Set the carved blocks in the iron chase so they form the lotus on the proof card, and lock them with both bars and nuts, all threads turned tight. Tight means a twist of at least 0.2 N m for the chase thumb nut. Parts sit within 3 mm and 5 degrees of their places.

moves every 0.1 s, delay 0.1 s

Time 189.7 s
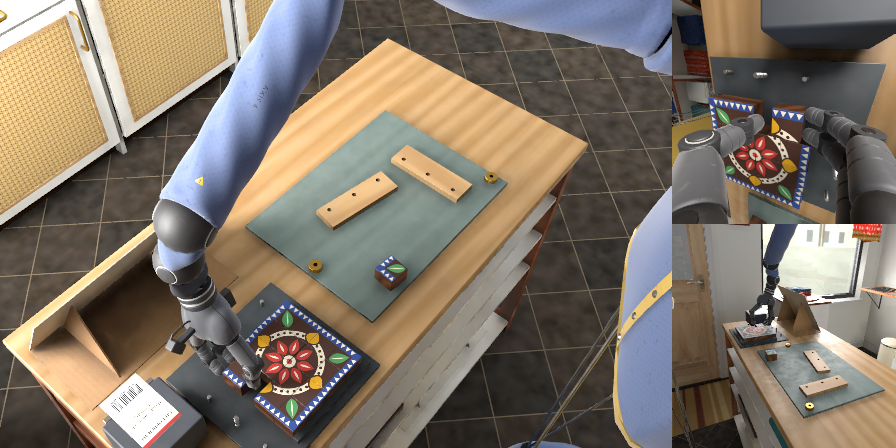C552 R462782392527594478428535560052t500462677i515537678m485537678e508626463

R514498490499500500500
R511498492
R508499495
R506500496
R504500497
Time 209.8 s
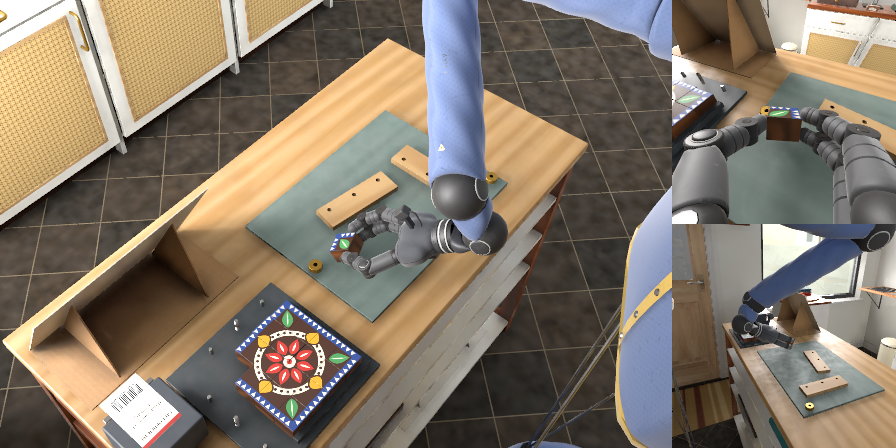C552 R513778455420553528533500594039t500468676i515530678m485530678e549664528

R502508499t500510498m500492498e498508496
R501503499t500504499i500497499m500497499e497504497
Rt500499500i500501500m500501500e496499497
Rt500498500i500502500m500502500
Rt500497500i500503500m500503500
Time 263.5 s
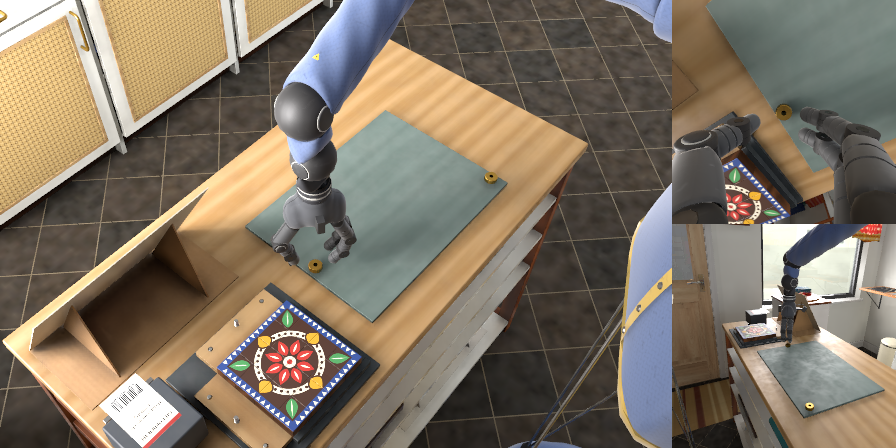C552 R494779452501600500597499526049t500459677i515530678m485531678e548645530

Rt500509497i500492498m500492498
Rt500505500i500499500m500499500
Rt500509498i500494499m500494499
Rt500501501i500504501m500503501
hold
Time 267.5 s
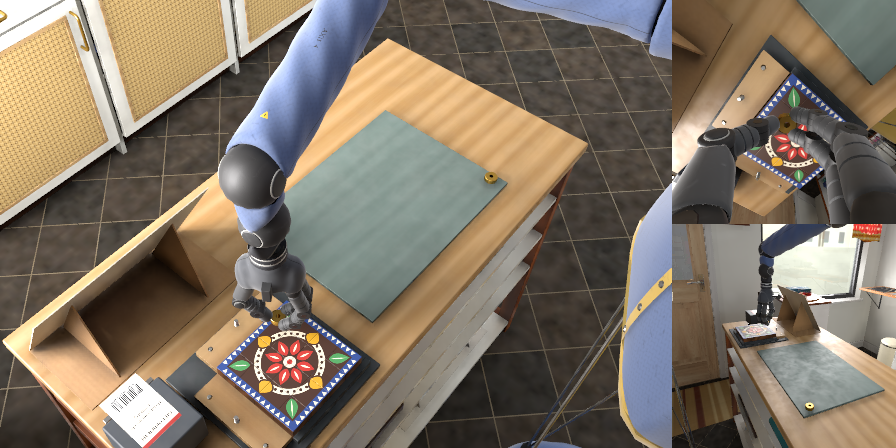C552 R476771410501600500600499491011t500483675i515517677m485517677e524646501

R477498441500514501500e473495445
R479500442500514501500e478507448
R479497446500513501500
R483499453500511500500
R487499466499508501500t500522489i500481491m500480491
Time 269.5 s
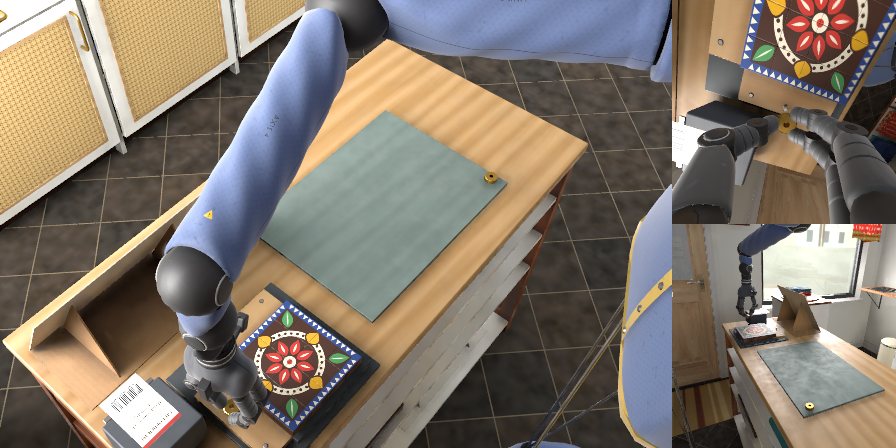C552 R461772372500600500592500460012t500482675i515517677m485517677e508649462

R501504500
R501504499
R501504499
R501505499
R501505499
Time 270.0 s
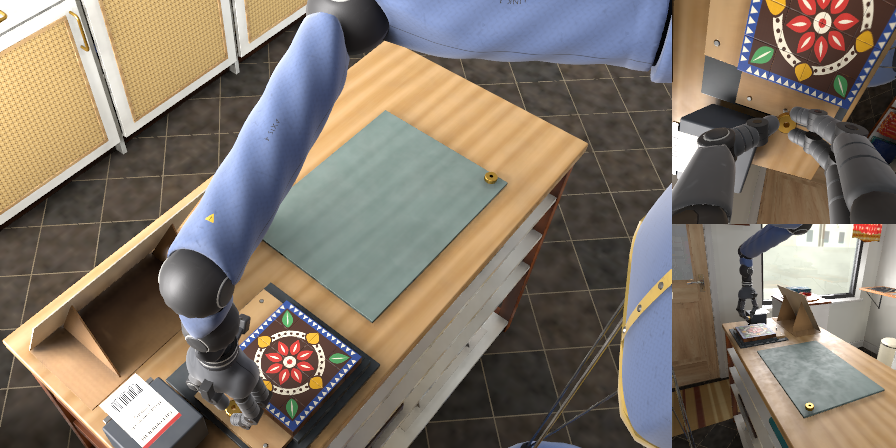C552 R461775373500600500592500460012t500482675i515517677m485517677e508651462

R501505498
R501505499
R501505499
R500504499
R500504499
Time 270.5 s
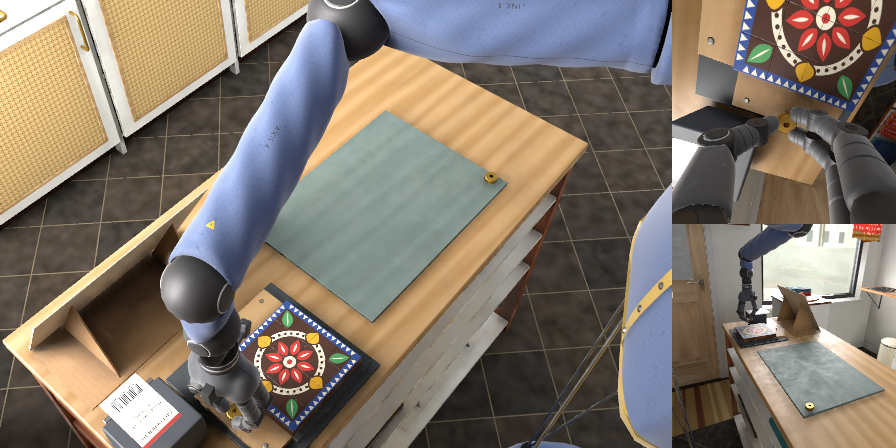C552 R461778373500600500592500460012t500482675i515517677m485517677e508653462

R501504499
R501503499
R501501499
R501501499
R501501499
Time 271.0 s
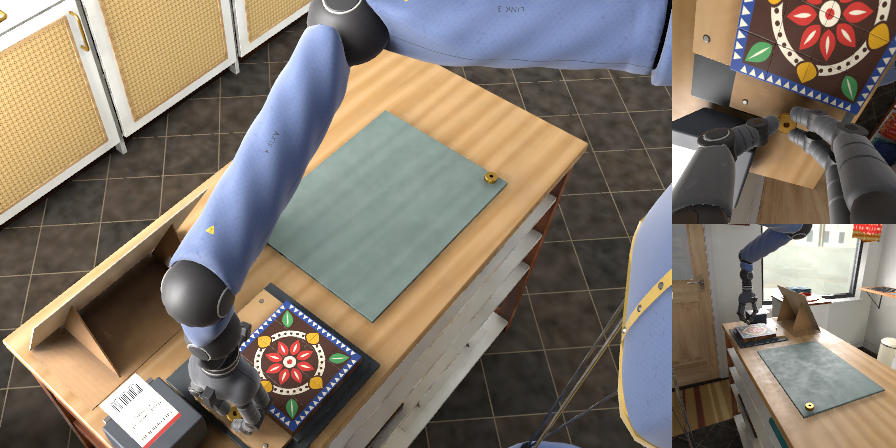C552 R461781373500600500592500460012t500482675i515517677m485517677e508654461

R500501499
R500502498
R501503498
R501503499
R501503499
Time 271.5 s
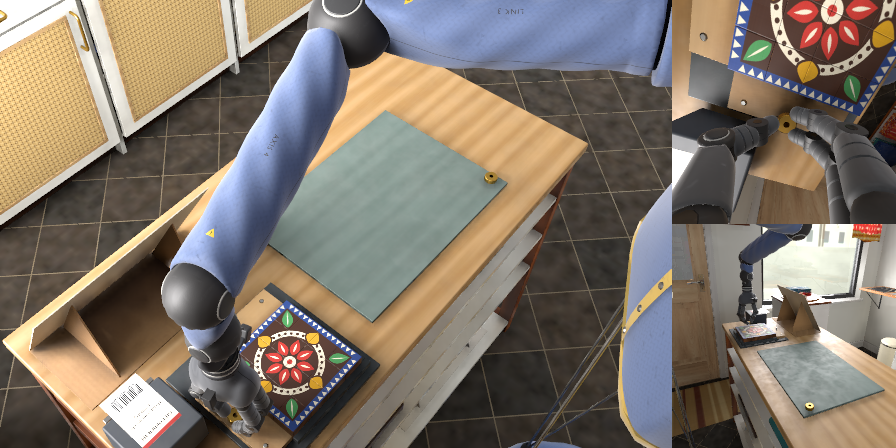C552 R461782373500600500592500460012t500482675i515517677m485517677e508655461

R501502499500508500500
R501501499500522500500e501509500
R501500500500532500500t500519492m500484493
R502499500500535500500t500522490i500484494m500482492e503512502
R502499499500536500500t500525488i500482493m500480491e500501499
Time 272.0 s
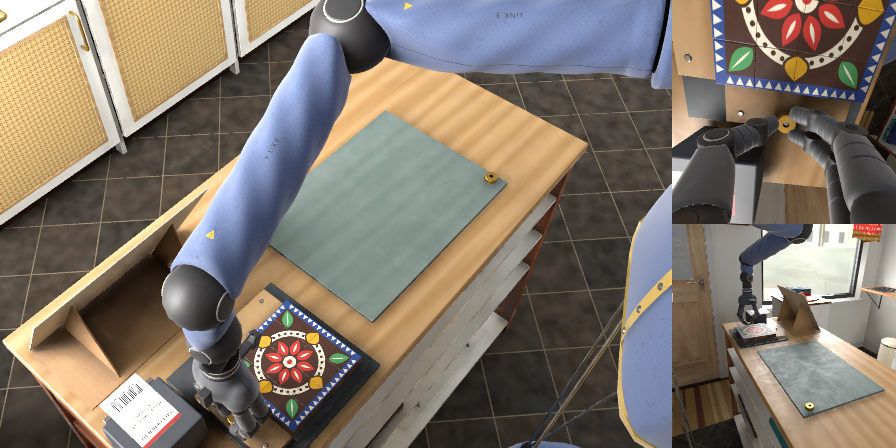C552 R461784373500600500577499436012t500482676i515516677m485516677e509659462

R502499499500536500500t500526487i500481492m500479490
R502499499500527500500e501505500
R501499499500513500500
hold
Rt500524488i500483493m500481491
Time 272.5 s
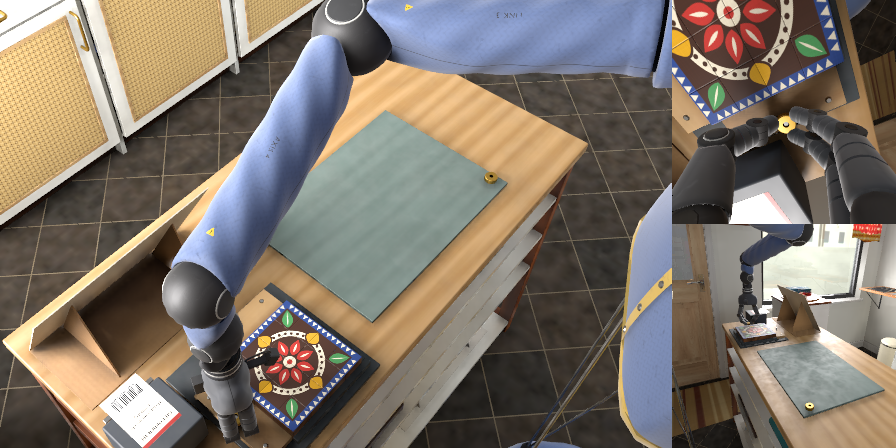C552 R462784373500600499536499407011t500482675i515516677m485516676e510660463

Rt500525488
Rt500513495i500491497m500490496
Rt500500501i500499500m500499500
Rt500499500i500501500m500501500
Rt500498500i500502500m500502500
R501500499t500497499i500503500m500503500
Rm500503500
Ri500503500
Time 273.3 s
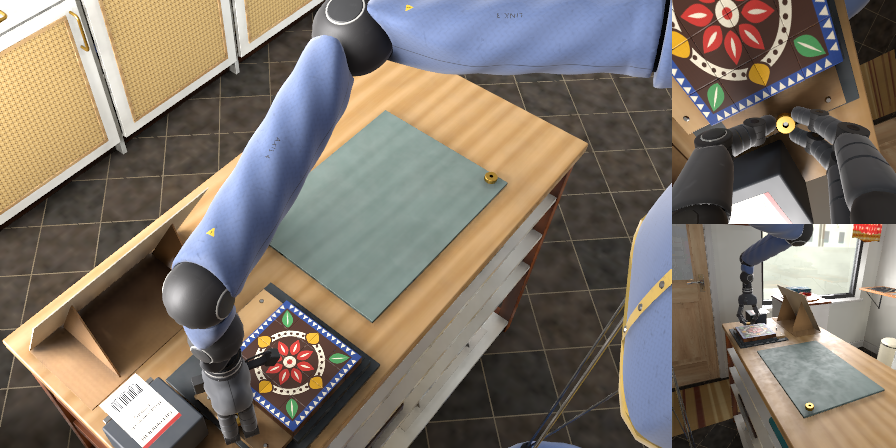C552 R462784373500600499535499406019t500478676i515519677m485519677e510660463

Rt500499500m500502500
R502499497499500501500t500497500i500504500m500504500
R503499494496500502500t500497501m500504501
R510499494493500503500t500497501i500503501
R521498498492501504500m500502501
R526498493493501503500
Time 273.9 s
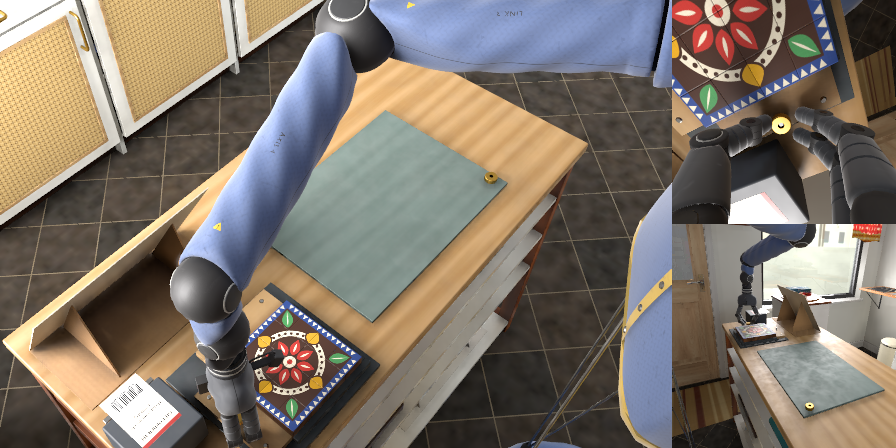C552 R463784372498600494535495406029t500472677i515524678m485524678e511662468

R521499483i500501500
R506500476m500501500
R488499474
R477499481
R472498493
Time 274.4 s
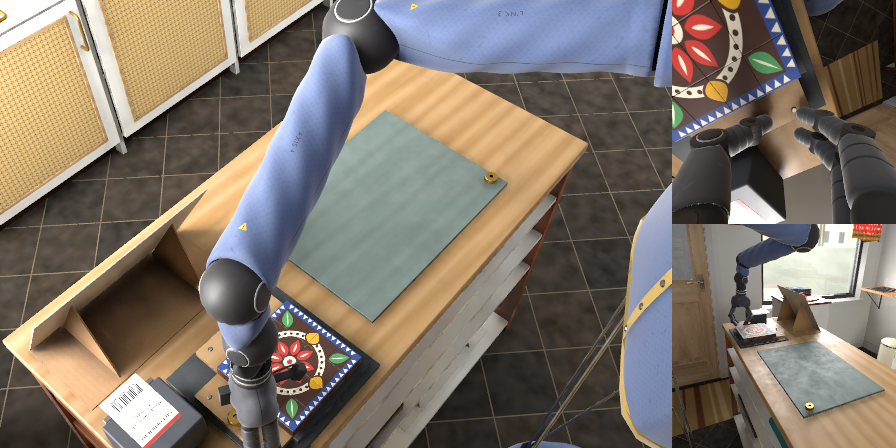C552 R469784363495599488534490407028t500475676i515525678m485525678e512666468

R476500508t500495501
R483500520t500493502e501495509
R496499524t500492502
R511499520t500491502
R523499514
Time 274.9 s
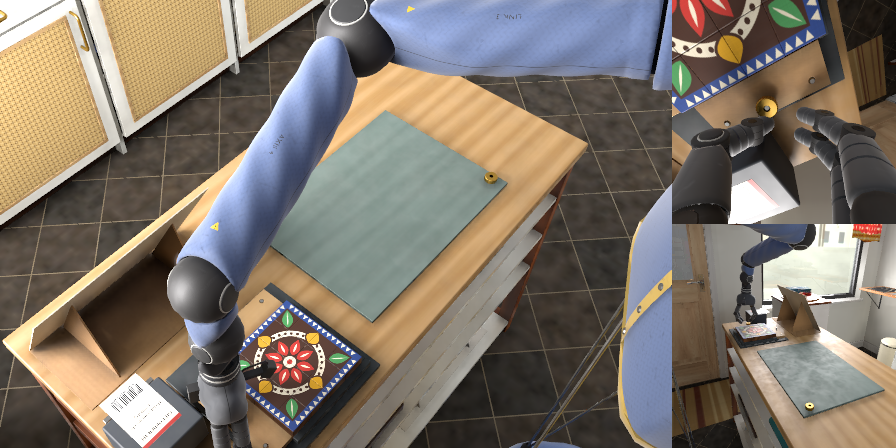C552 R459784367495599488534490407029t500474677i515526678m485525678e511664467

R529499508
R527499499t500503499
R519500485t500505499
R505500477t500504499
R489500475t500503500
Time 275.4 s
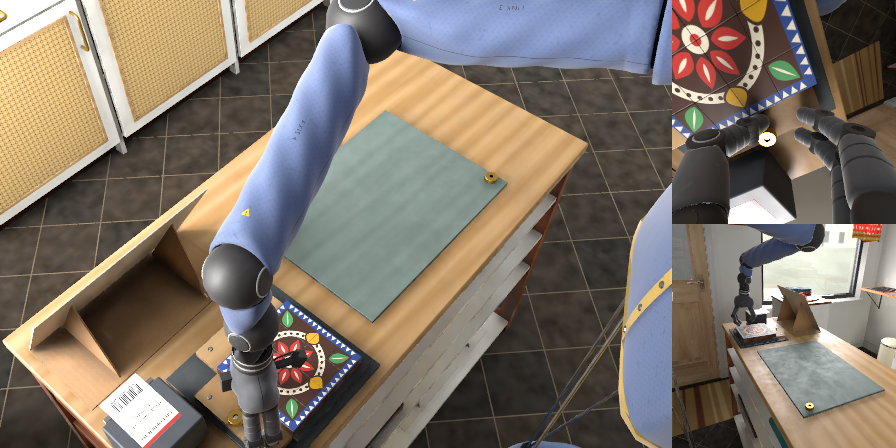C552 R470783370495599488534490407034t500469677i515526678m485525678e514665474

R478499483t500502500
R471498493e494495483
R474499507
R483500519t500494502
R497500523t500493502
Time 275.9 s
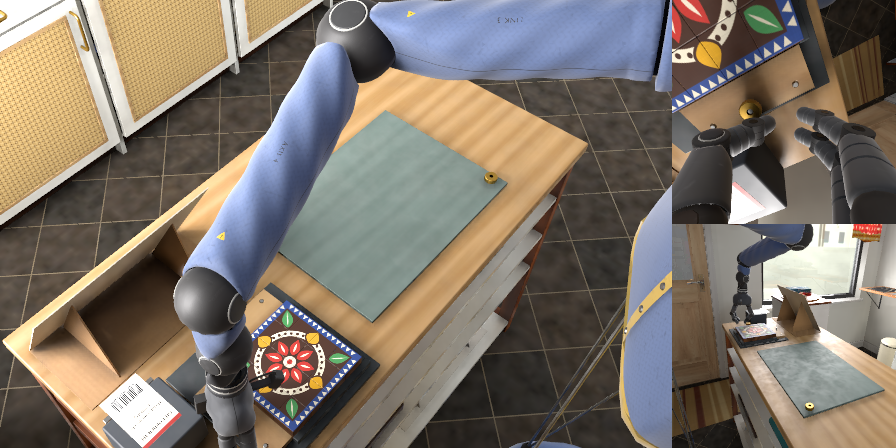C552 R461783362495599488534490406025t500477675i515526678m485525678e511664464

R511499520t500493502
R523499515t500495501
R530500509t500499500
R528499498500500500500t500503499
R520500485t500504499
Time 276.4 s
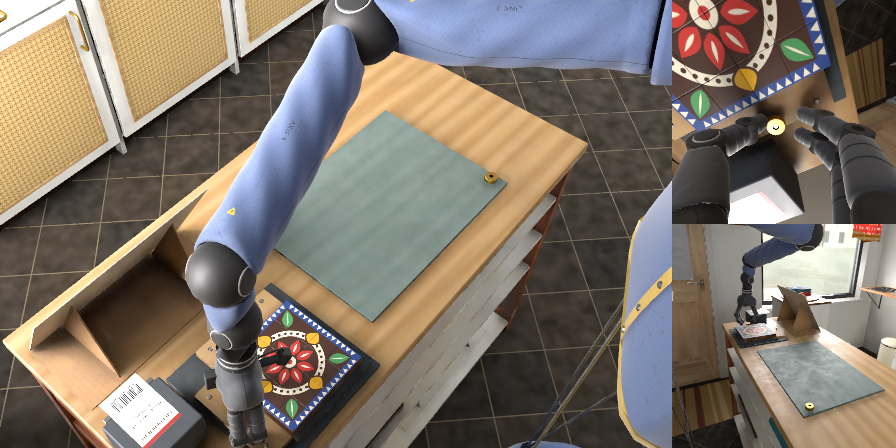C552 R466783371495599488534491407036t500467678i515526678m485525678e514664474

R505500477t500504499
R489500475e491499474
R478499482
R472498494
R476499508
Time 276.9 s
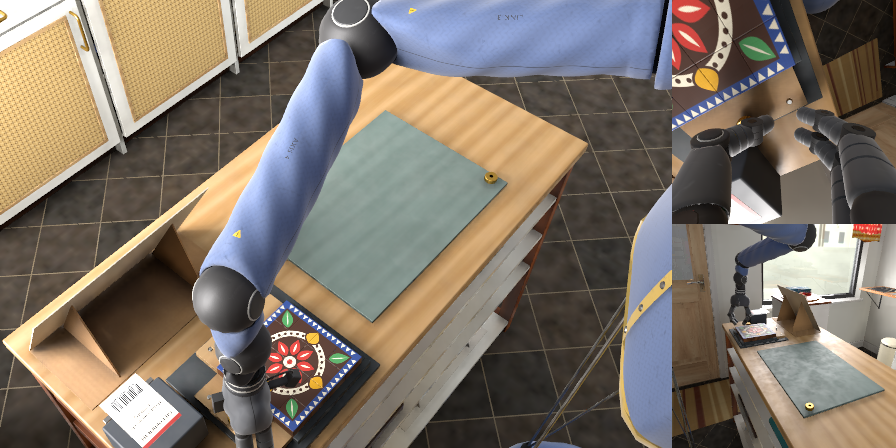C552 R468784362495599488534490407027t500476676i515526678m485525678e511665466

R484499520t500495502
R496500523t500494502
R511500520t500493502
R523500514
R531500510t500499500
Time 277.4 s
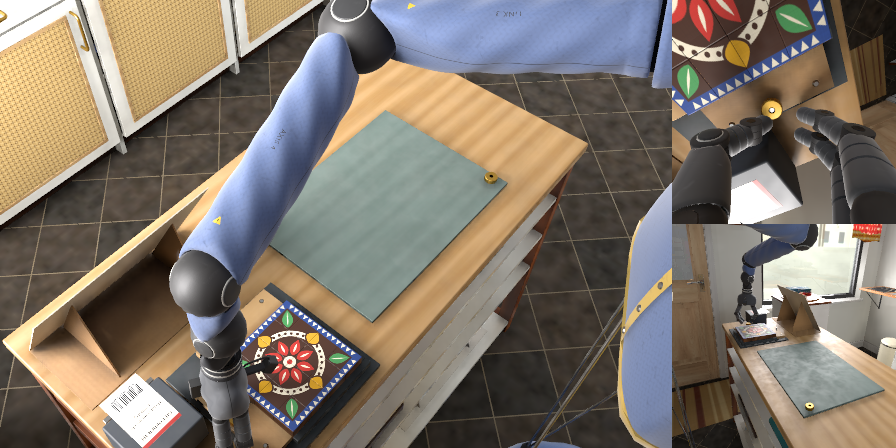C552 R459783367495599488535490407029t500474677i515526678m485525678e512664469

R528500499t500504499
R520500485t500505499
R505499477t500504499e493501482
R489499475e491498475
R478499482
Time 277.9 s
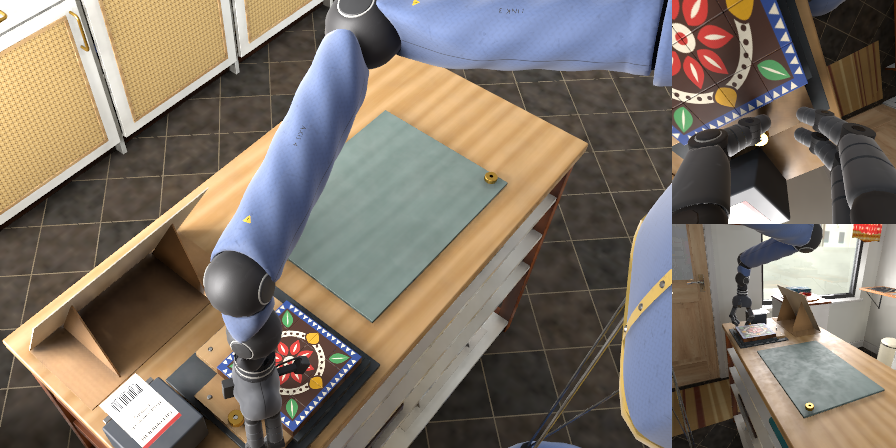C552 R471784367495599488535490407032t500471677i515526678m485525678e513665471

R473499494
R476500508t500496501
R484499519
R497499523t500494502
R511500520t500494502
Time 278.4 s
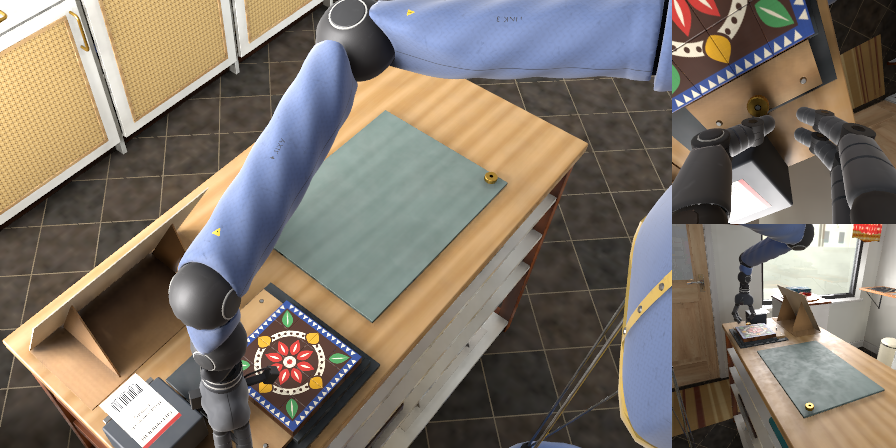C552 R460783363495599488534491407026t500477675i515526678m485525678e511664465

R523500515t500494502
R531500509
R528500498t500503499
R520500485t500504499e498503494
R505500477t500504499
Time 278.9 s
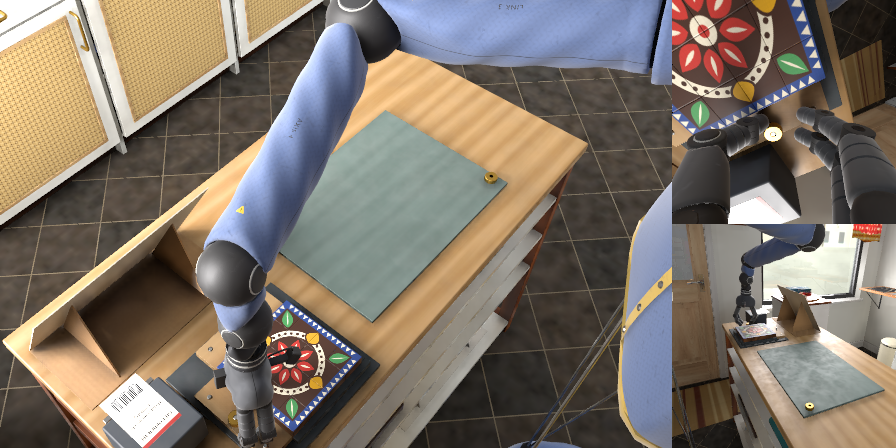C552 R469783370494599488535490407034t500469678i515526678m485525678e514665475

R489499475
R478499483
R473499494t500499500
R476499508
R484499519t500496501
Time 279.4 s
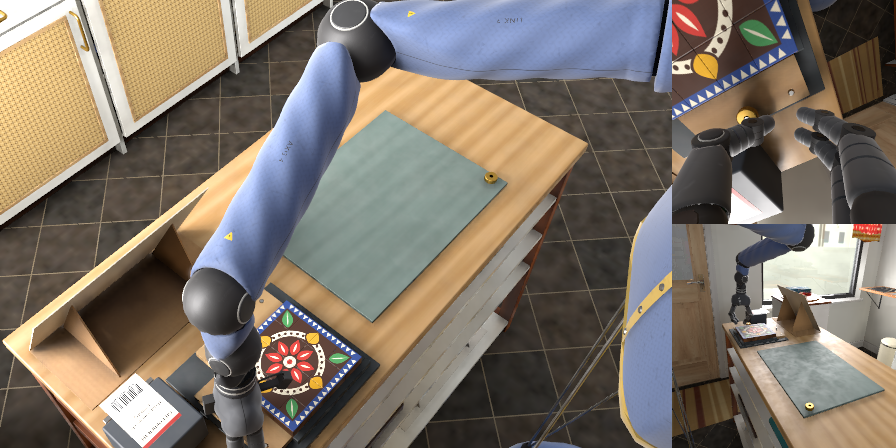C552 R463783361495599488534490406026t500477676i515526678m485525678e511665464

R497499523t500494502
R511500520
R523500515t500494502e507500520
R530501511
R528500501t500503499
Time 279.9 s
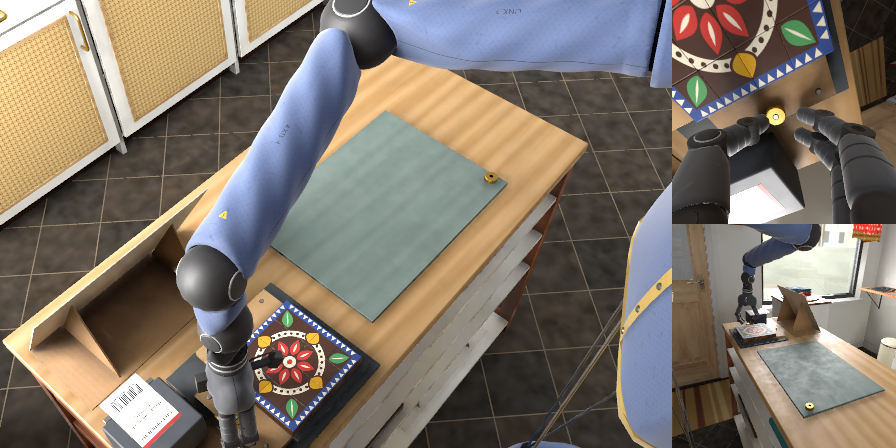C552 R463783370495599488535491407036t500467678i515526678m485525678e513664472

R521500485t500504499
R506499474t500503499
R490500471t500503499
R478499479
R471499493
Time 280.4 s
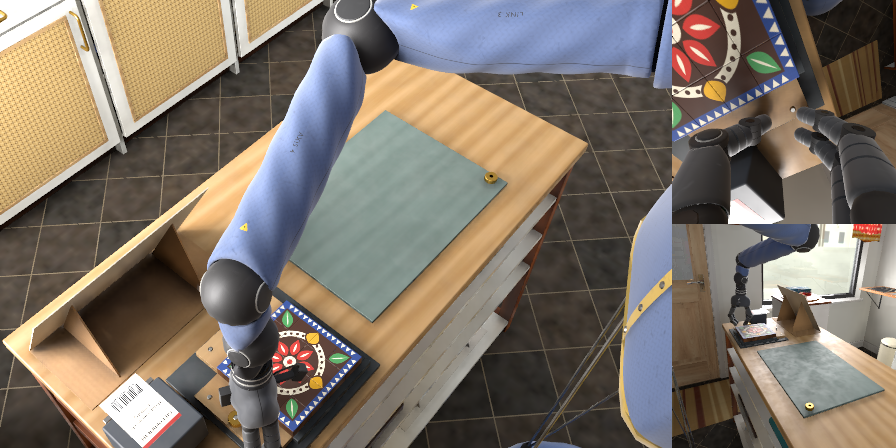C552 R469784363495599488534490407030t500473676i515526678m485525678e512666468

R474499509
R483498524t500498501e502494512
R496498528502500500500
R511499522505500498500
R515502511507499497500
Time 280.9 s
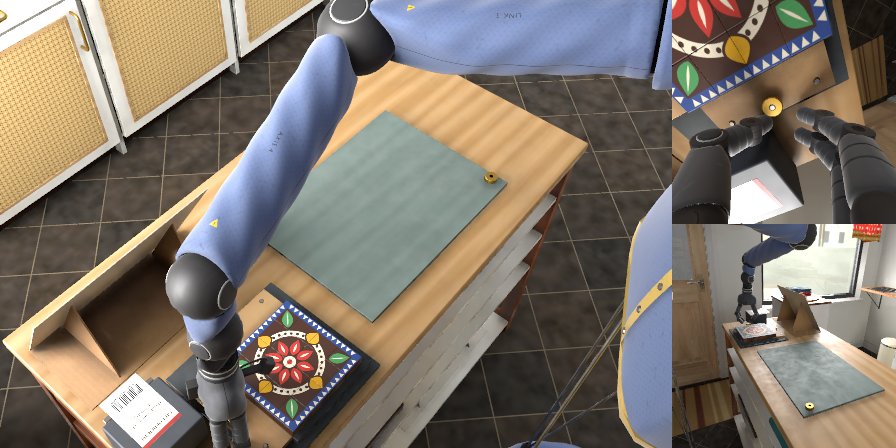C552 R458784367495599489534491406029t500474676i515526678m485525678e511663467

R507503504508499496500
R501503500507500497500
hold
hold
hold
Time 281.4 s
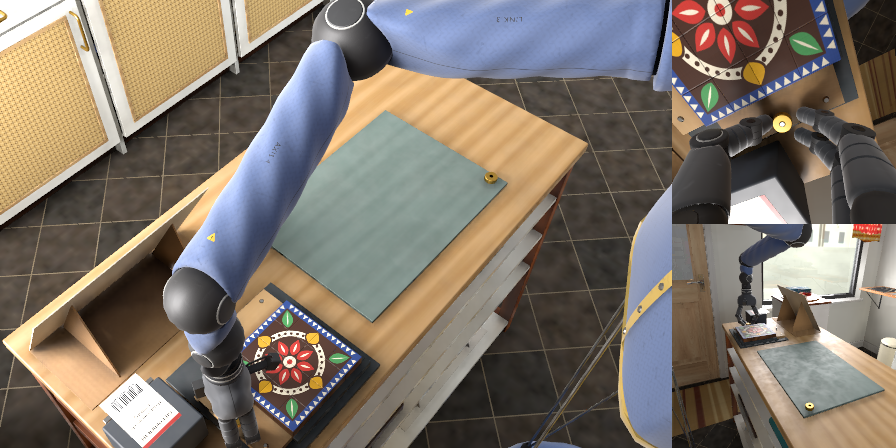C552 R462785372500600500535500406029t500473677i515525678m485525678e509662462

R502498499497500501500
R504496498494500503500t500499500
R514496500492500504500
R524497500492500504500
R524498490
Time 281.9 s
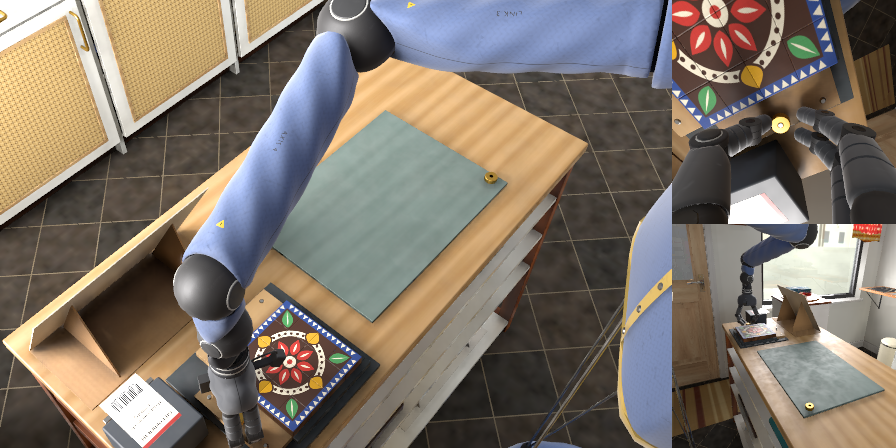C552 R464784372497600493535494406031t500472677i515526678m485525678e512663470

R515499477
R498500470e492502476
R483500472e491499473
R473498485e494498480
R471499501e497498490
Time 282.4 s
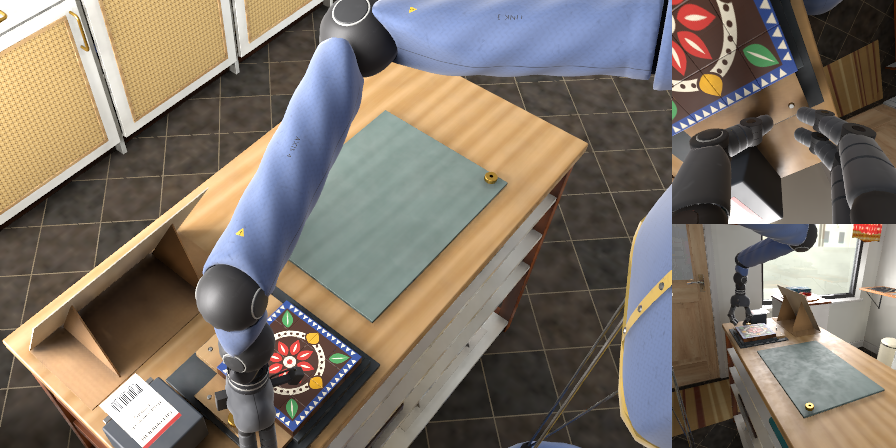C552 R468784362495599489535491407028t500475676i515526678m485525678e511665466

R478499517499500500500e501497506
R489499527500500500500
R504498525503500499500
R515499516506500498500
R511501507508500497500
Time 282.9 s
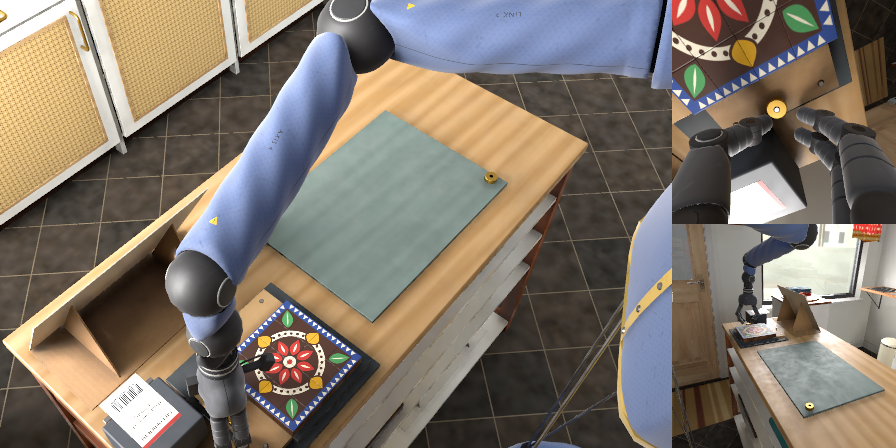C552 R458784369496599489535491407030t500473676i515526678m485525678e511663468

R503501501508500497500
R500500499505500498500
hold
hold
hold
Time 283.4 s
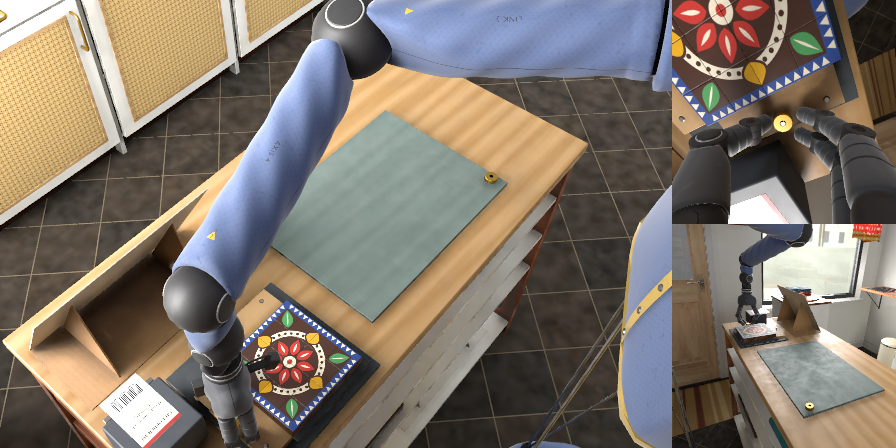C552 R462784372500600499534499406030t500473676i515526678m485525678e510661462

R500495500500494500500
R500492500500487499500t500503500i500497500m500497500
R499494500499477499500t500507498i500495499m500495499
R499498500497468498500t500503500i500497500m500498500
R499498500498464498500t500508497i500493498m500494498e497486495
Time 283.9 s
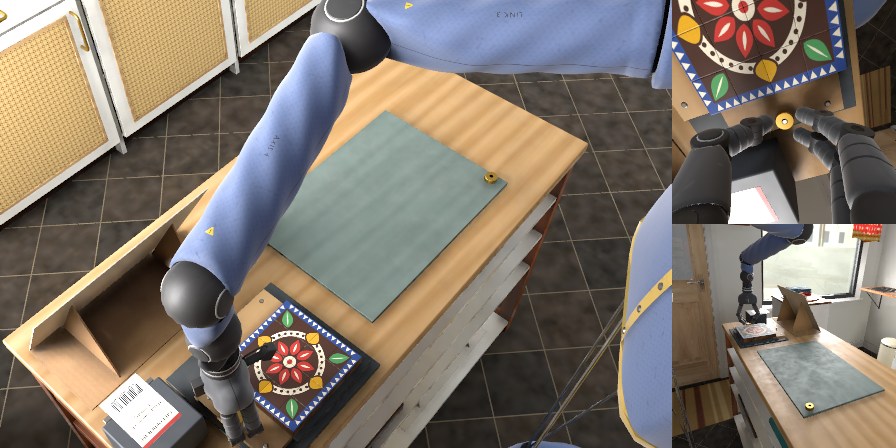C552 R462782373501600499547499412027t500474676i515524678m485524678e509658462

R500499499499465499500t500498501i500501500m500501500
R500502497500470500500t500498501i500501501m500501501
R500504498500478500500i500503501
R500502499500488500500
hold
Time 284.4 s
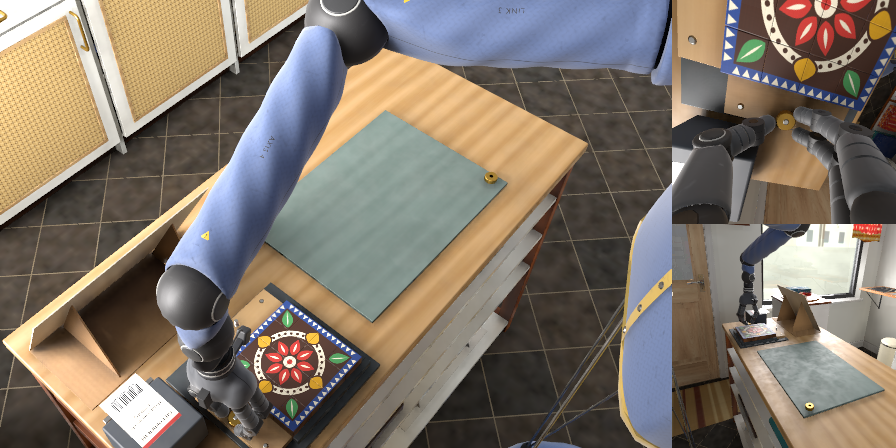C552 R461783373504600498589495454022t500477676i515522678m485522678e507652459

hold
hold
hold
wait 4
R501499498
R502500497t500504500i500496500m500495500
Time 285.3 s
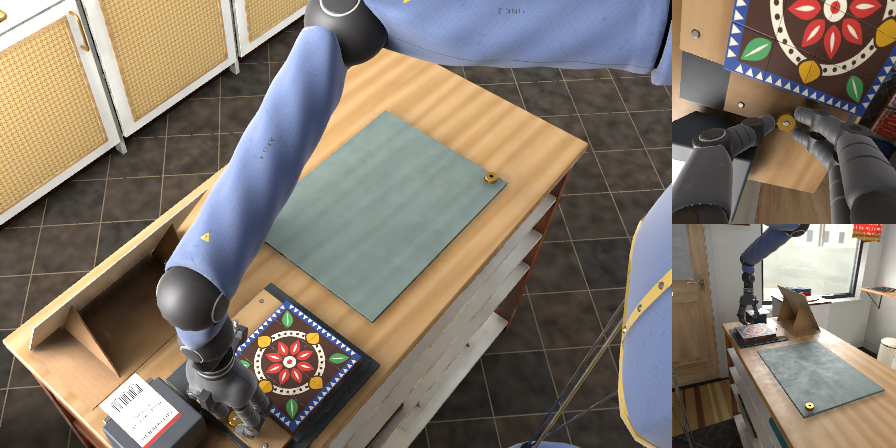C552 R461784373505600498591495460023t500477676i515523678m485523678e507652459

Ri500495500
Rt500504500i500495500m500494500
Rt500499500i500495500m500494500
R501499499i500500499m500494500
Rt500501500i500499500m500499500
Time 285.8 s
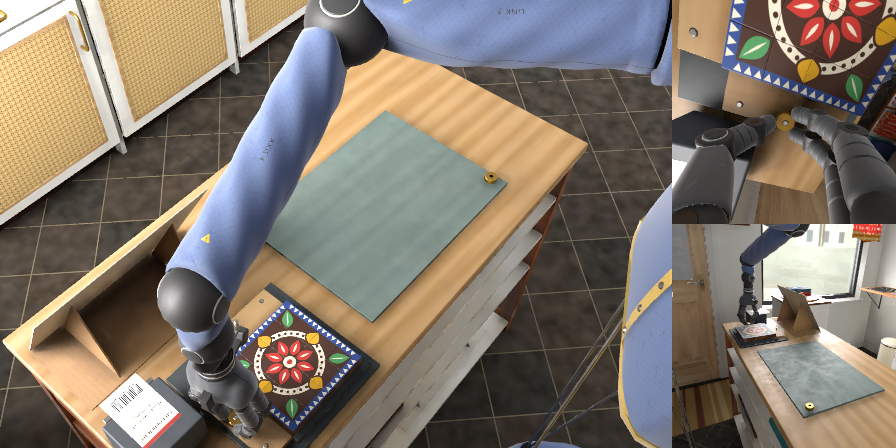C552 R461784373504600498591495460017t500478677i515519679m485517679e507652459

Rt500513496i500491497m500493497
Rt500522491i500484494m500486493
R501499499500501500500t500523490i500483493m500484493
R501499499500507500500i500482493
R501498500500514500500t500524489i500480492m500483493
R501498500500517500500
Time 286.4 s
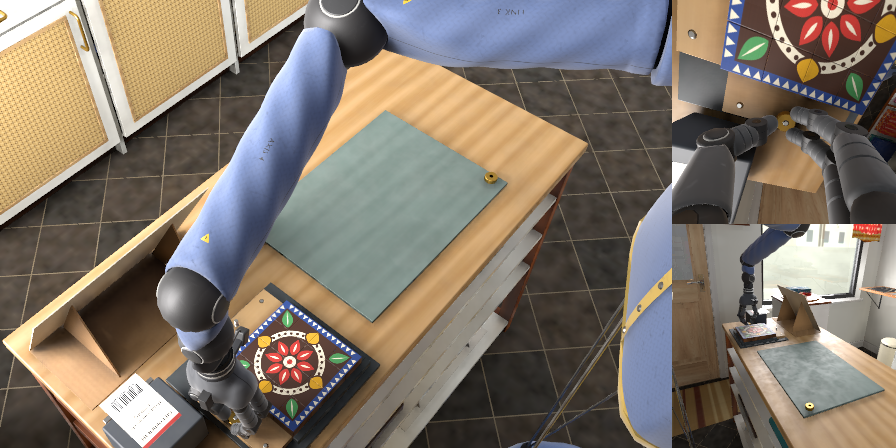C552 R461784373504600498589495456012t500481676i515517678m485514677e507653459

R500498500500518500500m500482492e501506503
R500498500500518500500t500527487i500479491m500480491
R501498500500518500500t500527486i500478490
R501498500501518500500t500528486i500477490m500478490
R501498500501518500500
